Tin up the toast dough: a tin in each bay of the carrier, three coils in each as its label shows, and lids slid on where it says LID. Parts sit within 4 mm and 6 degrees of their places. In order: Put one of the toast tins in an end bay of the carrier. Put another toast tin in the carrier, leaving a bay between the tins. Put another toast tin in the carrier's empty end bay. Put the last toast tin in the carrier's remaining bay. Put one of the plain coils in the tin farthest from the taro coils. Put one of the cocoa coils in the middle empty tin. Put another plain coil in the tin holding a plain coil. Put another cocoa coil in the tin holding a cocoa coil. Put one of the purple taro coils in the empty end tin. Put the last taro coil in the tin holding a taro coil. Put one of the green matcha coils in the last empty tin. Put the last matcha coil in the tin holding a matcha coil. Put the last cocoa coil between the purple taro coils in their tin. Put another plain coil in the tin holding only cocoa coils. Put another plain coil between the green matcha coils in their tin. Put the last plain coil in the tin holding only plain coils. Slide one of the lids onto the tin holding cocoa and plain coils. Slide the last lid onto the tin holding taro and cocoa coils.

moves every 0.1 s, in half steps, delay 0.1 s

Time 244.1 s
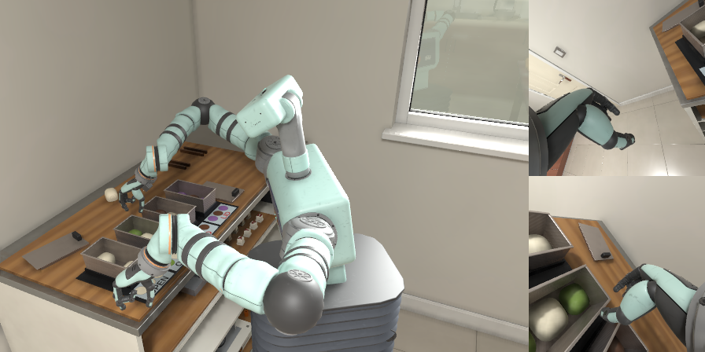C528 R395683541501600499402501520021t513516604i513563605m506536563e450627605 L432667421500600500599500514026t513487605i512435605m506463562e511620373

R444496588500472500500
R446496587498472501500
R446496587500472503500
R446498587501472502500
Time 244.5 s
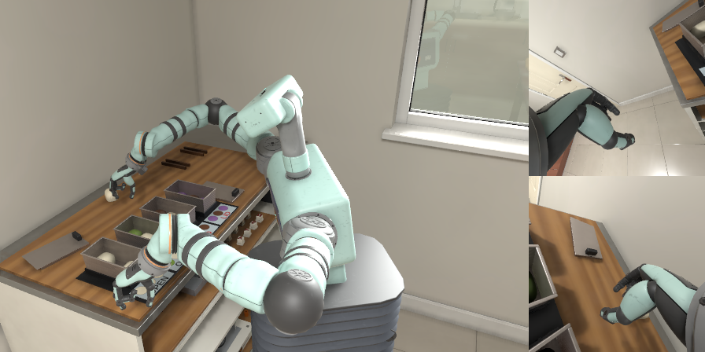C528 R383683561501600499400501498021t513516604i513563605m506536563e458631615 L432667421500600500599500514026t513487605i512435605m506463562e511620373

R444500585501472502500
R443500587501472502500
R443500587501472502500
R447502583501472502500
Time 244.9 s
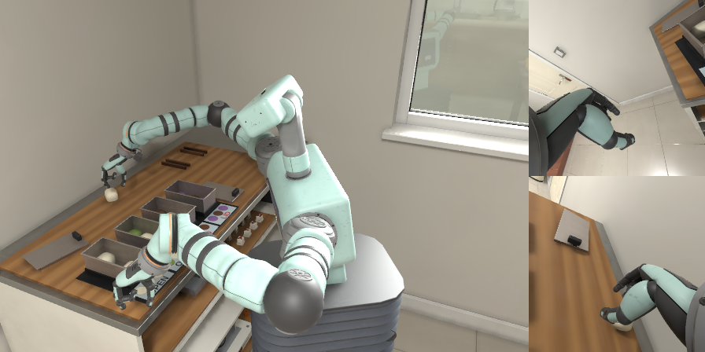C528 R370683580501600499403501477021t513516604i513563605m506536563e459635617 L432667421500600500599500514026t513487605i512435605m506463562e511620373

R452506576501474502500
R462508563503478503500
R473512542503482503500
R486510523503488500500
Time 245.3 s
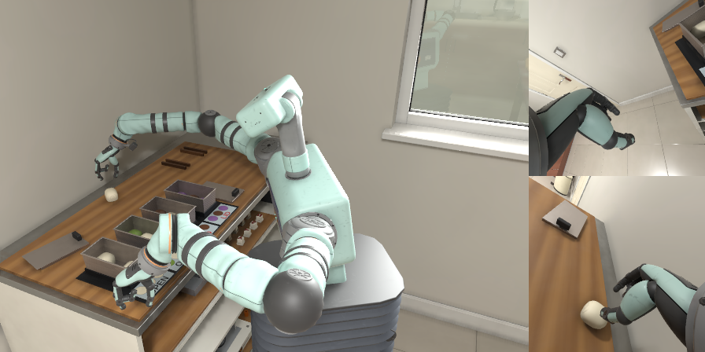C528 R358685597500600499409500459021t513516604i513563605m506536563e452642611 L432667421500600500599500514026t513487605i512435605m506463562e511620373

R497502508
hold
hold
hold
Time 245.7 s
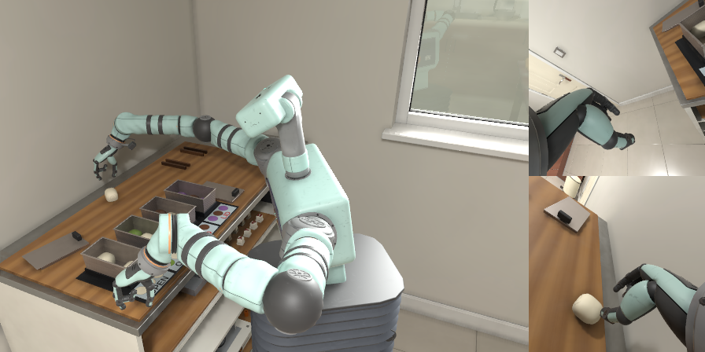C528 R356687600501600500411500455021t513516604i513563605m506536563e449644608 L432667421500600500599500514026t513487605i512435605m506463562e511620373

hold
hold
R505496496
R505496496
hold
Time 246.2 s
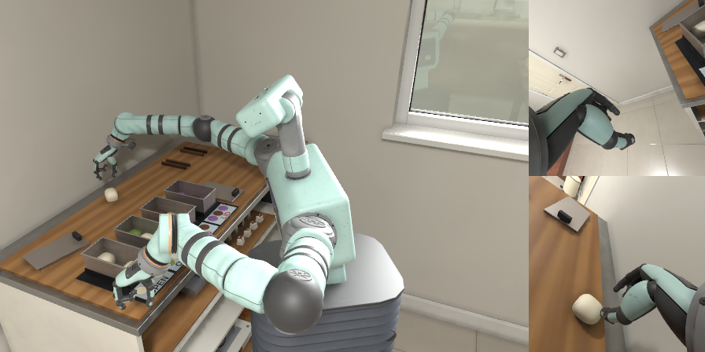C528 R356687600500600500411501455021t513516604i513563605m506536563e449644608 L432667421500600500599500514026t513487605i512435605m506463562e511620373

hold
R504488499t500493500i500506500
R504478499t500488500i500512500
hold
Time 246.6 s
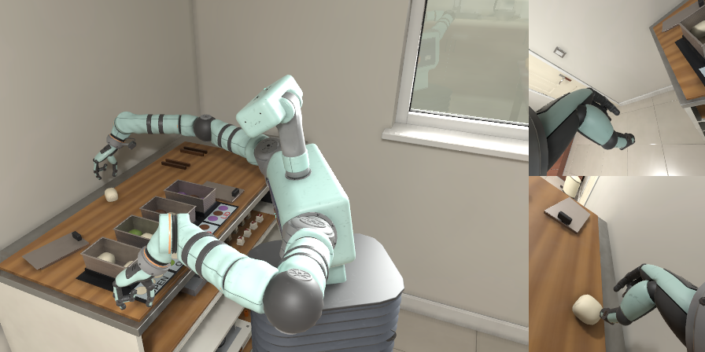C528 R356685600500600500411501455025t513513604i513566605m506536563e449644608 L432667421500600500599500514026t513487605i512435605m506463562e511620373

R503492500i500506500
hold
R502500499
R503510497498500501500
